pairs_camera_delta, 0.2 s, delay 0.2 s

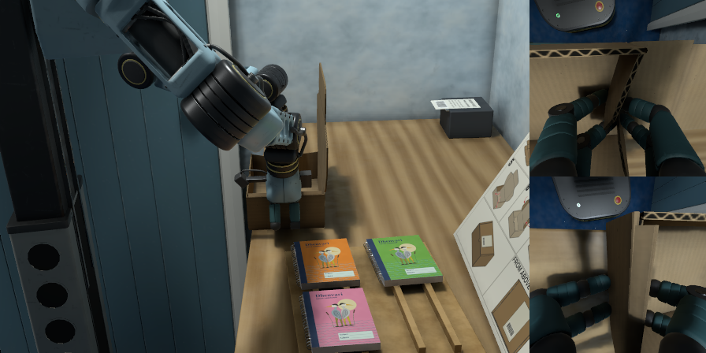R 41 92 1274, 6 79 61, 0 -61 79, 16, tips 19 -15 107, 19 17 108, -19 17 108, -19 -15 107. L 48 -4 1460, 18 88 44, 5 -46 89, 0, tips 18 -4 123, 19 -18 131, -19 -5 131, -19 9 132. Base. Camera 610, -5 -91 -40

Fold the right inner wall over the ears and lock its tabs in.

R: position x=+1 y=+1 z=-1 rotation rx=+2.8 ry=-0.3 rz=+0.3 grip=-16 thumb thumb_x=+0 thumb_y=+6 thumb_z=-3 index index_x=+0 index_y=-9 index_z=-6 middle middle_x=+0 middle_y=-10 middle_z=-6 ring ring_x=+0 ring_y=+8 ring_z=-6 | L: position x=+0 y=+7 z=+4 rotation rx=+0.9 ry=+0.1 rz=-0.8 thumb thumb_x=+0 thumb_y=-12 thumb_z=-10 index index_x=+0 index_y=+6 index_z=+1 middle middle_x=+0 middle_y=+14 middle_z=-7 ring ring_x=+0 ring_y=-18 ring_z=-8 | base forward=+0 left=+0 turn_left=+0.0
